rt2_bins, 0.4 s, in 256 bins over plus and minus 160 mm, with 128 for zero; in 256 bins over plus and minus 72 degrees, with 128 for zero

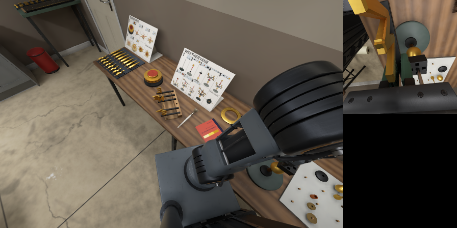R 38 -311 254, 0 0 -100, 55 -84 0, 9. Base. Camera 8 151 786, 52 -12 -84, -22 -98 0

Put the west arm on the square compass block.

0 131 114 122 128 128 128 255 128 128 128
